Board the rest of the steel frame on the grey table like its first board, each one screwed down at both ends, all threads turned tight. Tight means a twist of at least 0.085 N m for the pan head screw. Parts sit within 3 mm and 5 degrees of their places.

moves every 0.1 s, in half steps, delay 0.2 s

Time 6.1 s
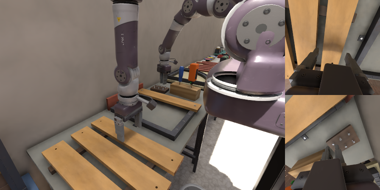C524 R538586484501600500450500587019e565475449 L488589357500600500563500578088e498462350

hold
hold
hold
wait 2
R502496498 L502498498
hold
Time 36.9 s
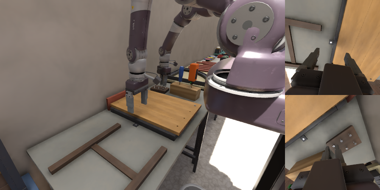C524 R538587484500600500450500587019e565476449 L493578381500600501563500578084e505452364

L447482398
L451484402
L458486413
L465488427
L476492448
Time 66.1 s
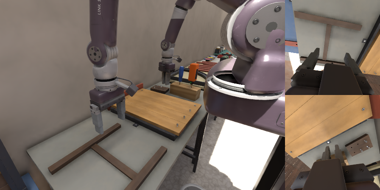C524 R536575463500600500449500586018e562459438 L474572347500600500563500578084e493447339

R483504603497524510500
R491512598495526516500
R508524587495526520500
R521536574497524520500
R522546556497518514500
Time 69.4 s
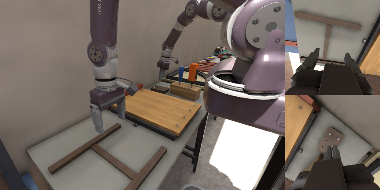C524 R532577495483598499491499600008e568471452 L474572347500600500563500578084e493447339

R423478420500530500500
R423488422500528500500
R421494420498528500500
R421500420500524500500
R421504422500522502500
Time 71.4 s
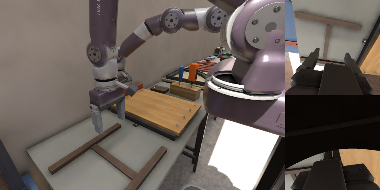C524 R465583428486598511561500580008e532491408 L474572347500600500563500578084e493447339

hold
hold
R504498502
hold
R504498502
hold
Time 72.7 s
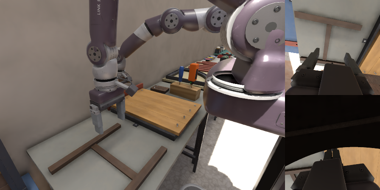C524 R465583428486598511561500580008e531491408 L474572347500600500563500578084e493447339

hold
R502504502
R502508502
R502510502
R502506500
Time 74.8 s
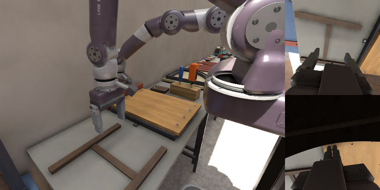C524 R465585428486598511561500580008e531492408 L474572347500600500563500578084e493447339

R504504498
R504508500
R504506500
hold
R504500500
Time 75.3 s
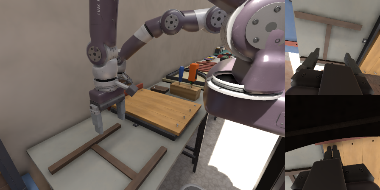C524 R465586427486598511561500580008e531493408 L474572347500600500563500578084e493447339

hold
hold
R502504498
R500510498
R500508496
R500502496500500500510
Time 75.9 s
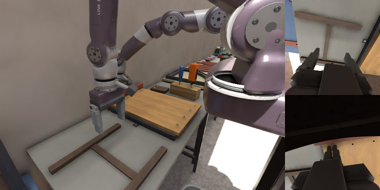C524 R465587427486598511561500580008e531495408 L474572347500600500563500578084e493447339

hold
hold
hold
R504494502
R510478507
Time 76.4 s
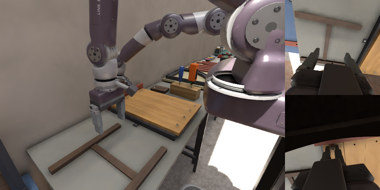C524 R465588426487599511561500580018e531496408 L474572347500600500563500578084e493447339

R519464515
R545468537
R572484561
R585494574498502500500
R587496576
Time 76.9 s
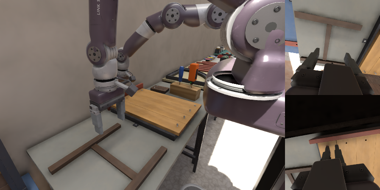C524 R473582434486598511560500580018e534483413 L474572347500600500563499578084e493447339

R587498578
R585498578
R580498582
R578498584500502500500
R574498588
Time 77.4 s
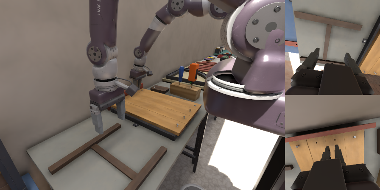C524 R495582455486599510561501579018e544474427 L474572347500600500563500578084e493447339

R572498591
R568498593502502500500
R564498593504502502500
R561500595506502504500
R558502590
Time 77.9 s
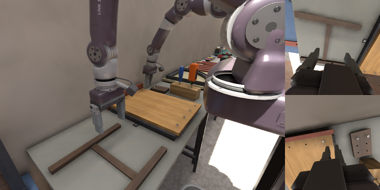C524 R513582479485598511562501578018e555473441 L474572347500600500563500578084e493447339

R547514576504502502500
R534526555504502502500
R520532528
R507526509
R502514500
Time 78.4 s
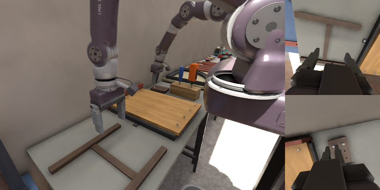C524 R524587496483598513563500578018e563480451 L474572347500600500563500578084e493447339

R500504496
hold
hold
hold
hold
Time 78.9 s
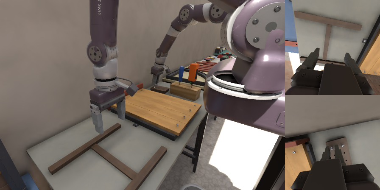C524 R524589496483598514563500578018e563482451 L474572347500600500563500578084e493447339

hold
R500498498
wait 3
R502508496
R503518492
R500520494
R500516498
hold
R502500498500500502500
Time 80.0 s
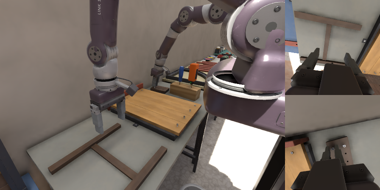C524 R524593495483598514563500578018e562485451 L474572347500600500563500578084e493447339

hold
R502498498500500500482
hold
hold
hold
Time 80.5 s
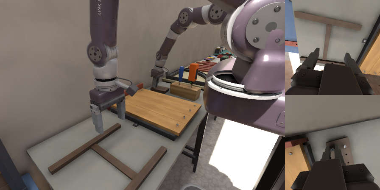C524 R524594495483598514563500578008e562485451 L474572347500600500563500578084e493447339

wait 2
R502484498
R502466498
R500444498
R497434492500498500500
R480442467
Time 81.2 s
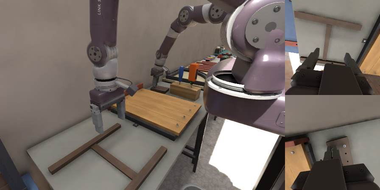C524 R524589495483598514563500578008e563480450 L474572347500600500563500578084e493447339

R463460435e472454466 Le500502500
R452480416
R446492410500498500500
R442498410
R440500412498498500500
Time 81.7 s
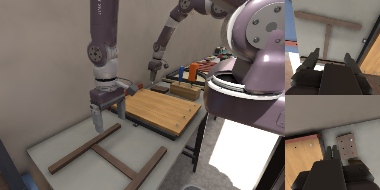C524 R516579482483597514562500578008e556469441 L474572347500600500563500578084e493448339

R438500417
R432500419
R427498425500498502500
R425498428
R423498432
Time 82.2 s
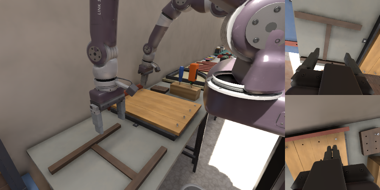C524 R498579459483598514562500579008e546470427 L474572347500600500563500578084e493447339

R426500437500498500500
R438506447
R453510461
R474516476
R491518491
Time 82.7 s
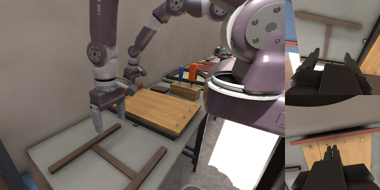C524 R479580443483598514561499580008e537478417 L474572347500600500563500578084e493447339

R500512500
hold
R504498500
hold
hold
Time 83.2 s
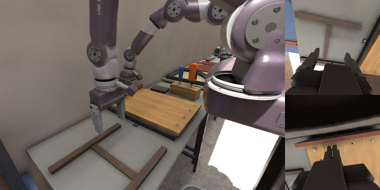C524 R477583441482598513560500580008e536481416 L474572347500600500563500578084e493447339

R504502500
R504506502
R504508502
R504508502
R504508500
R502506500
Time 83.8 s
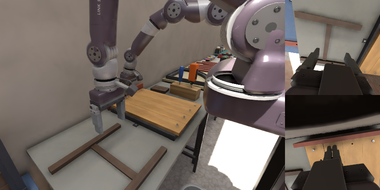C524 R477584442483598513560500580008e536482417 L474572347500600500563500578084e493447339

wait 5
R504498500
hold
hold
hold
R502506500
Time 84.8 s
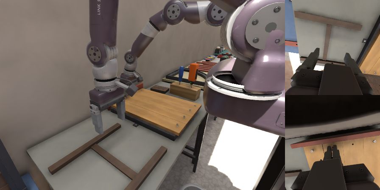C524 R477586442483598513560500580008e536483417 L474572347500600500563500578084e493447339

R502510498
R502508498
R502502498500500500510
hold
hold
hold
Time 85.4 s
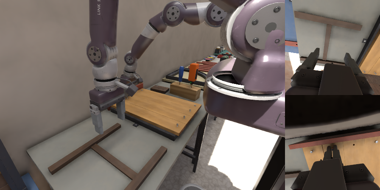C524 R477588441483598513560500580018e535485417 L474572347500600500563500578084e493447339

R502496500
R506480504
R515466511
R540468533
R564482553
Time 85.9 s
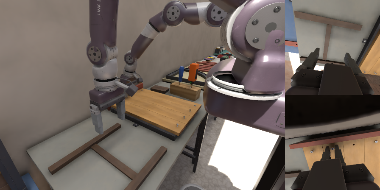C524 R477585442483598513560500580018e536481417 L474572347500600500563500578084e493447339

R578492566
R581496570
R581498572500502500500
R577498572
R573498575500502500500
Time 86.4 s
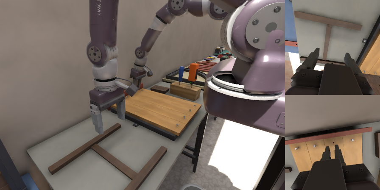C524 R494582457482597513560500580018e545473428 L474572347500600500563500578084e493448339

R571500577
R568500583
R564498585
R562498587500502498500
R558498586498502496500
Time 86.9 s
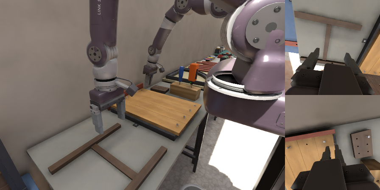C524 R513582478482598513561500579018e556472442 L474572347500600500563500578084e493447339

R556500584498502496500
R550504580498502496500
R542516563
R529528542498500498500
R515530519
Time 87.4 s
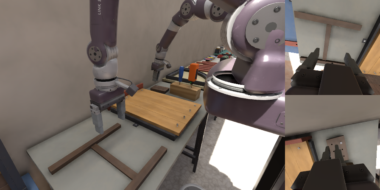C524 R528583500485598511562500578018e566479454 L474572347500600500563500578084e493447339

R506524504
R500512498
hold
R500498498
hold
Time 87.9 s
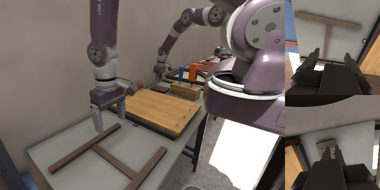C524 R530589504486598510562501578018e566485456 L474572347500600500563500578084e493447339

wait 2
R500498498
hold
R500498496
hold
R500498498
hold
R500504498
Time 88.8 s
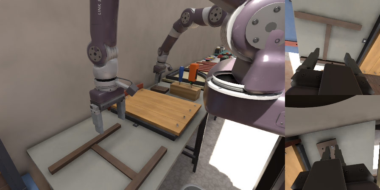C524 R530589504486598511562500578018e566485456 L474572347500600500563500578084e493447339

R500514498
R498520498
R500518498
R500512498
R502504498
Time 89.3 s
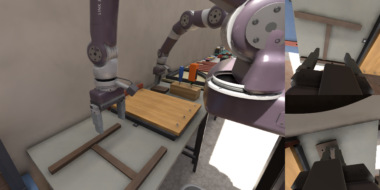C524 R529593504486598511562501578018e566488456 L474572347500600500563500578084e493447339

hold
R502496498500500500482
hold
hold
hold
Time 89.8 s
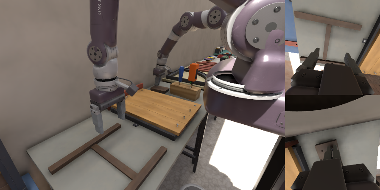C524 R530594504486598510562501578008e566489456 L474572347500600500563500578084e493447339

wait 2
R500482498
R500464498
R500444496
R497432490
R481442461
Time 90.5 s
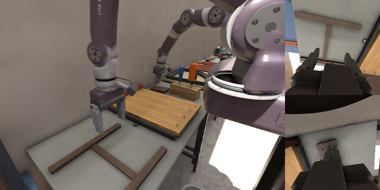C524 R529587504486598511562500578008e566483455 L474572347500600500563500578084e493447339

R463464429
R450482412500498500500
R444492408500498500500
R442498408
R438500411
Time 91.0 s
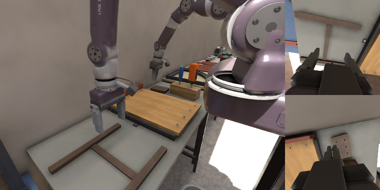C524 R519579487486598511562500579008e560471445 L474572347500600500563500578084e493448339

R430500417500498500500
R425498424
R423498428
R424500434
R436506445
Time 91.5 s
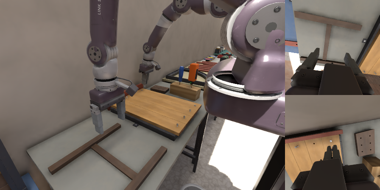C524 R500578466486598511561499579008e548472432 L474572347500600500563500578084e493447339

R447510458500498502500
R470516476
R489518489
R500512498
hold
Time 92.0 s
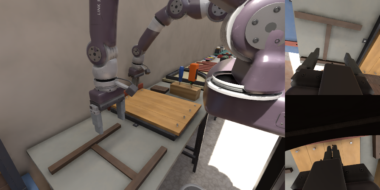C524 R488582456486598511561500580008e542478426 L474572347500600500563500578084e493447339

hold
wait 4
R502498502
hold
hold
hold
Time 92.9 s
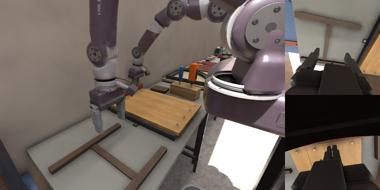C524 R488583456486598511561500580008e542479426 L474572347500600500563500578084e493447339

R504504498
R504508498
R504510500
R502508500
R502508500
R502506498
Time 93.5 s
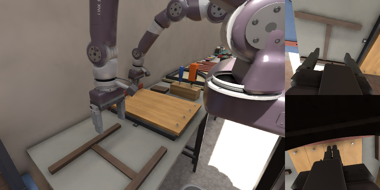C524 R488585456486598511561500580008e541481427 L474572347500600500563500578084e493447339

hold
hold
hold
R502506500
R502510500500500500510
R502508500
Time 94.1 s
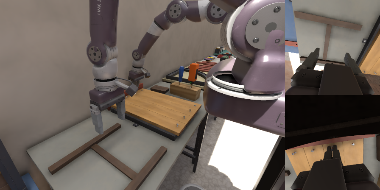C524 R488586456486598511561500580008e541482427 L474572347500600500563500578084e493447339

hold
hold
R502494498
R504476498
R510454501500500500540
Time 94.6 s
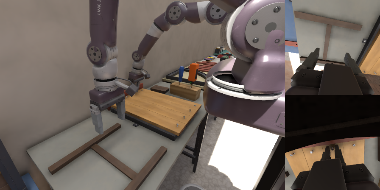C524 R488588456486598511561500580018e541483427 L474572347500600500563500578084e493447339

R534434504500502500540
R562424508500502500540
R583428512500502500521
R597438513500504500500
R603446513
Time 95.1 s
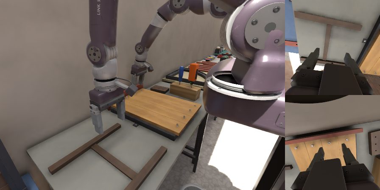C524 R497573457485598512561500579071e549465427 L474572347500600500563500578084e493447339

R605446516500504500500
R605444516
R605444514500504498500
R603446513498504498500
R603448511498504498500
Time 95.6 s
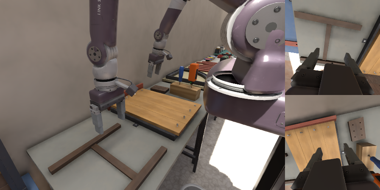C524 R523559461484598512564500577072e567446427 L474572347500600500563500578084e493448339

R605448512500504498500e569446491 Le500500498
R605448512
R606452510500502500500
R608456508500504500500
R612462502500506498500
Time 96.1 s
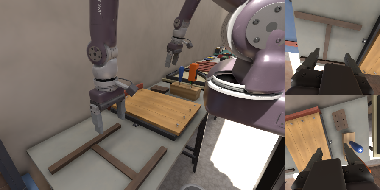C524 R550545464485598513566500575072e586432423 L474572347500600500563500578084e493448339

R608470498500506498500
R595484491
R579498486500504500500
R557504486
R537506489500502498500
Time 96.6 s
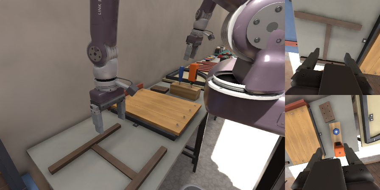C524 R576538464484598514569501573072e600427416 L474572347500600500563500578084e493448339

R519504493
hold
hold
hold
hold
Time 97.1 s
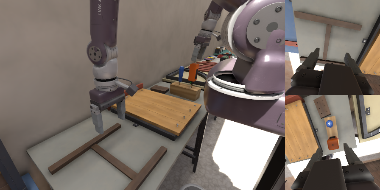C524 R582539462485598514570500572072e602426415 L474572347500600500563500578084e493448339

hold
R502500496
hold
hold
hold
R500516504
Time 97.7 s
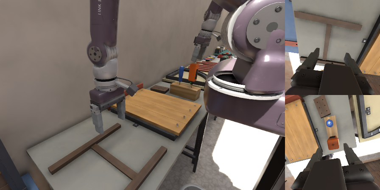C524 R582540462485598514570500572072e602427415 L474572347500600500563500578084e493448339

R495536510502502500500
R493554514
R493566512
R498566506
R500558500
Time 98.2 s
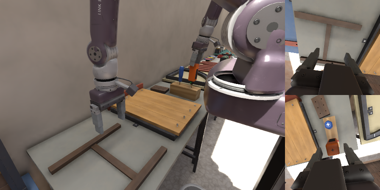C524 R581550464485598514570500571072e599433425 L474572347500600500563500578084e494448339

R502542496
R502526496
R502512498
hold
hold
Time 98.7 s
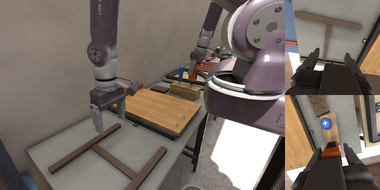C524 R581561464485598515570500571072e598441429 L474572347500600500563500578084e494448339

R502498498500500500460
R502498498500500500460
R500498498500500500460
R500498498500500500490
R502498498500500500490
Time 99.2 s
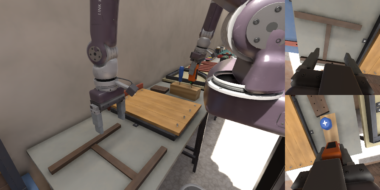C524 R581561464485598515570500571046e598441429 L474572347500600500563500578084e494448339

R502498498500500500490
hold
hold
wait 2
R502486498500494500500
R500470498502484500500
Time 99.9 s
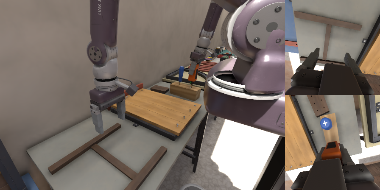C524 R581561464485598515570500571046e597441429 L474572347500600500563500578084e494448339

R500448498500474500500
R500432498500468502500
R500426498500464502500
R500430496500462500500
R495442484500462500500
